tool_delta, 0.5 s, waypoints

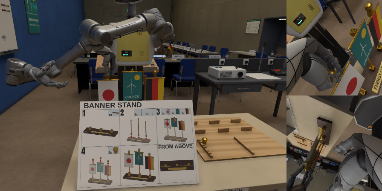R -439 216 1012, 94 -33 -8, 34 93 16, 104, tips 9 -10 133, 25 112 135, 7 113 135, -11 113 131. L -164 199 961, 0 100 1, -34 1 -94, 14, tips 17 -40 132, 26 -66 136, 7 -75 137, -13 -63 131. Base. Camera 509, 1 31 95, 100 -2 0

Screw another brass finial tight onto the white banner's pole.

R500500500 L498498500500501472519t498514502i499491500m500500499r502488499 B500500500
